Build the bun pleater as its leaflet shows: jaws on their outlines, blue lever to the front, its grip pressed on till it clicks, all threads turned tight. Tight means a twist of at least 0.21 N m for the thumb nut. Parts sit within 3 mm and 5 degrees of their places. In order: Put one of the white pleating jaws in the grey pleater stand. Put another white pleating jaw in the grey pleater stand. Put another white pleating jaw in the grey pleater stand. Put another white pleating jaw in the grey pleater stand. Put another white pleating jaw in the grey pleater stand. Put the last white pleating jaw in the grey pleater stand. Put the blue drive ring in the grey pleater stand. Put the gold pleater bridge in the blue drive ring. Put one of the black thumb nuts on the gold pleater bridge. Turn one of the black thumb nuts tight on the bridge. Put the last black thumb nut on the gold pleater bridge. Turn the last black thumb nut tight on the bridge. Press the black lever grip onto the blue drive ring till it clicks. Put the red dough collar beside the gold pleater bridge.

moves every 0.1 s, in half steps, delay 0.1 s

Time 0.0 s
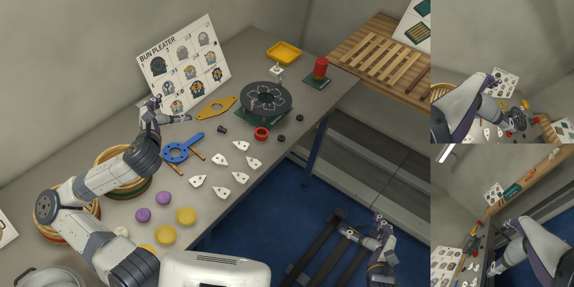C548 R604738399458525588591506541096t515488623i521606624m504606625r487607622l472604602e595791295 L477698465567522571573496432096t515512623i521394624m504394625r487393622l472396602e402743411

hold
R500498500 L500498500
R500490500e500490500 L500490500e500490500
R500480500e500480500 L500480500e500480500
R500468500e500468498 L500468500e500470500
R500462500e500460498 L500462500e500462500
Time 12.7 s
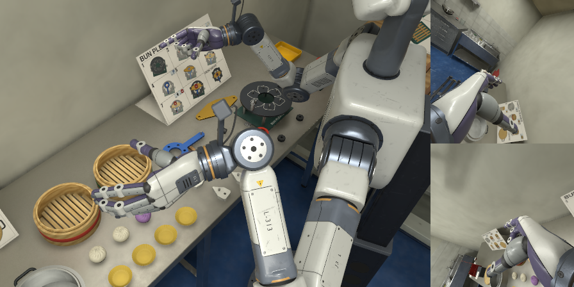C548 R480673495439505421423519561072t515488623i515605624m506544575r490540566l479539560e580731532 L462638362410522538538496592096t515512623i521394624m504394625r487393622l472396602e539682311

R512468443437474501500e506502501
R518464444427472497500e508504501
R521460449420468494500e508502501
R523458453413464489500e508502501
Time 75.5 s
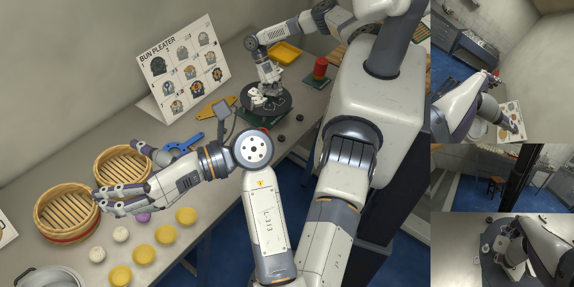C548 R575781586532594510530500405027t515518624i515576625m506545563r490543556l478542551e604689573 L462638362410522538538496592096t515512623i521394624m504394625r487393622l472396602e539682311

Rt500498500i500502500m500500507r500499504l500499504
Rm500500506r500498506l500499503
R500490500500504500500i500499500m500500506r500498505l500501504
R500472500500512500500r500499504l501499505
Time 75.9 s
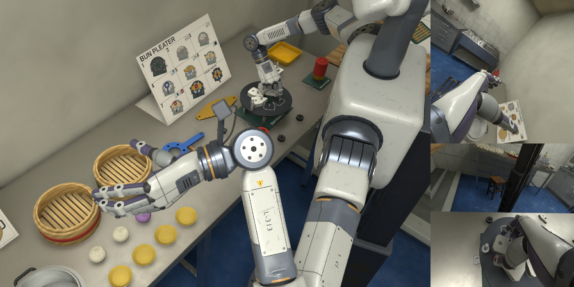C548 R575781586532594510530500405033t515514624i515580626m506544570r490542561l478540554e604689573 L462638362410522538538496592096t515512623i521394624m504394625r487393622l472396602e539682311

R500462500500522500500
R502466500500530500500r500500502
R502474502498536500500
R501476504498540500500
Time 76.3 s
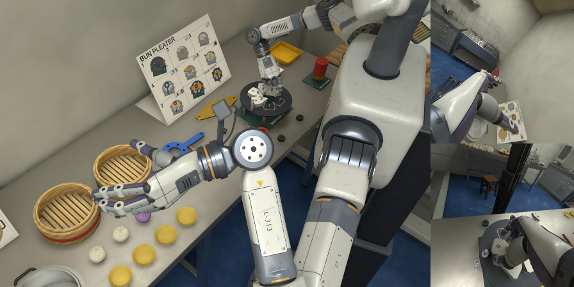C548 R575775586533594506517500401032t515514624i515579626m506544574r490541565l479539559e608685574 L462638362410522538538496592096t515512623i521394624m504394625r487393622l472396602e539682311

R500476502500540500500
R500474502500540500500
R500474502500538500500
R502474502500538500500
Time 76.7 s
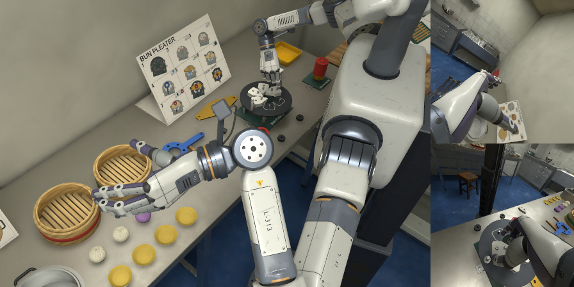C548 R575770586533594496488500401032t515514624i515579626m506544574r490541566l479539559e614683575 L462638362410522538538496592096t515512623i521394624m504394625r487393622l472396602e539682311

R502474502500540500500
R502474502500540500500
R502476502500538500500
R502476502500538500500
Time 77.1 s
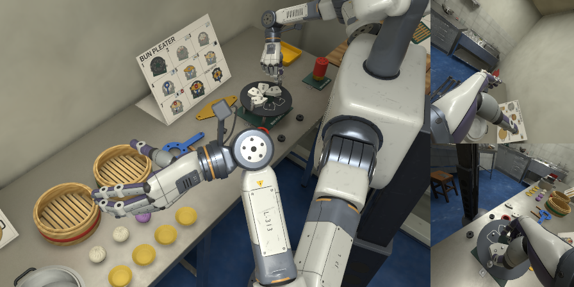C548 R575764586531594487461500408032t515514624i515579626m506544574r490541566l479539559e621678575 L462638362410522538538496592096t515512623i521394624m504394625r487393622l472396602e539682311

R502474502500540500500
R502474502500540502500
R502474500500538502500
R502474500500538500500
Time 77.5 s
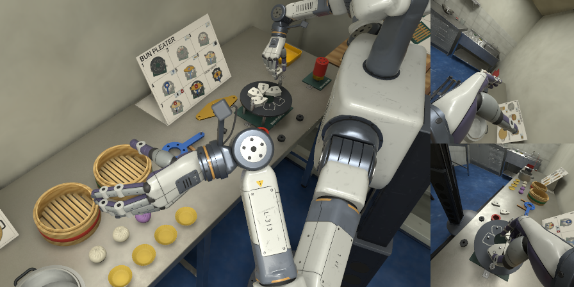C548 R575759586526594479437500422032t515514624i515579626m506544574r490541566l479539559e628673575 L462638362410522538538496592096t515512623i521394624m504394625r487393622l472396602e539682311

R500474500500540500500
R502476500500540500500
R502482502500538502500
R502494502500536502500
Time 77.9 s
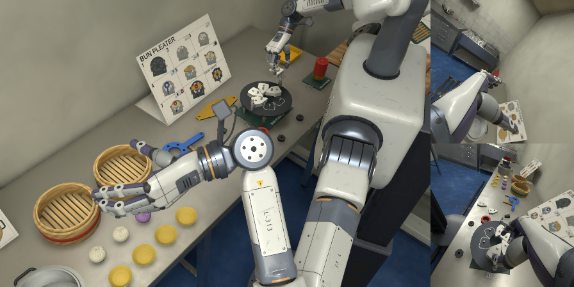C548 R575754586520594473418500442032t515514624i515579626m506544574r490541566l479539559e636666573 L462638362410522538538496592096t515512623i521394624m504394625r487393622l472396602e539682311

R502502500500528500500
hold
R500500500500504500500
hold
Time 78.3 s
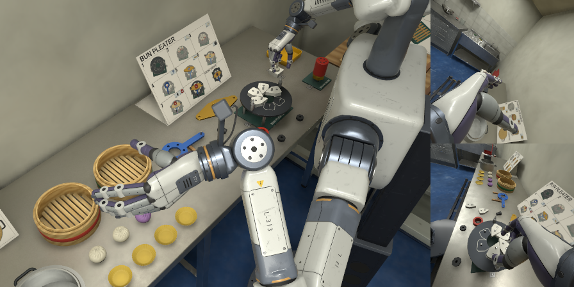C548 R575753586514594470409500459032t515514624i515579626m506544574r490541566l479539559e640663572 L463638362410522538538496592096t515512623i521394624m504394625r487393622l472396602e539682311

hold
hold
R498500498
R493504493500496500500
R485508481500490500500
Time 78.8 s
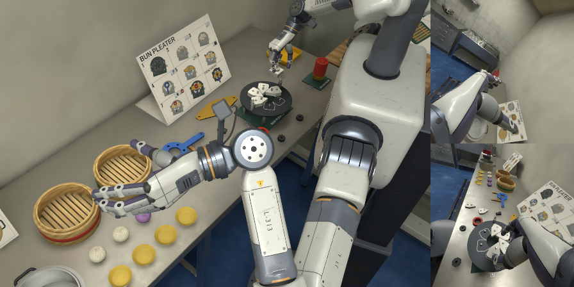C548 R575753586514594470409500459032t515514624i515579626m506544574r490541566l479539559e640662572 L463638362410522538538496592096t515512623i521394624m504394625r487393622l472396602e539682311

R474512465500482502500
R463518447500474502500
R453522431499466504500
R450526418499460506500
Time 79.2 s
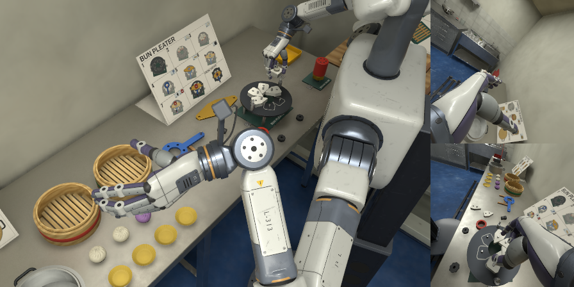C548 R569757577517594472416499446032t515514624i515579626m506544574r490541566l479539559e637665573 L463638362410522538538496592096t515512623i521394624m504394625r487393622l472396602e539682311

R446528405499456508500e462548506
R444530393500454512500e461558503
R446528383501452516500e468568496
R447522377500452520500e471574491
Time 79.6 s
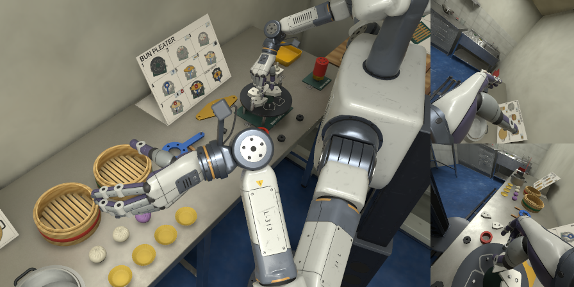C548 R558762557519596477437494423032t515514624i515579626m506544574r490541566l479539559e630675574 L462638362410522538538496592096t515512623i521394624m504394625r487393622l472396602e539682311

R449518373502454525500e475582483
R451512376501458531500e482586476
R454506380502464535500e489590468
R457498389504470537500e501594458
